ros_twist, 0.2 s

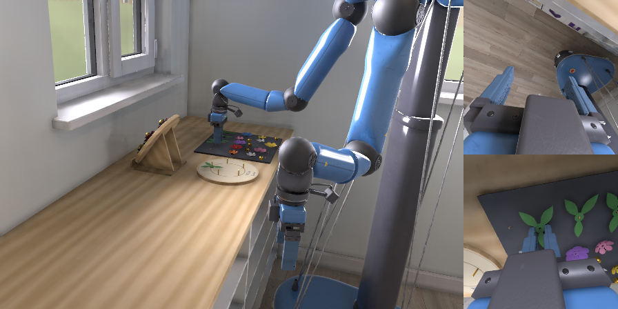R 506 -421 38, 0 0 -100, -23 -97 0, 15. L 330 487 92, 0 0 -100, 0 -100 0, 94. Base. Camera 478 1282 603, -2 -94 -35, -100 0 6

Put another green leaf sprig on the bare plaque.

right_twist: {linear: {x: -0.010, y: 0.146, z: 0.060}, angular: {x: 0.00, y: 0.00, z: 0.57}}
right_gripper: {position: 0.012}
left_twist: {linear: {x: 0.000, y: 0.000, z: 0.000}, angular: {x: 0.00, y: 0.00, z: 0.00}}
left_gripper: {position: 0.094}
cmd_vel: {linear: {x: 0.000, y: 0.000}, angular: {z: 0.00}}
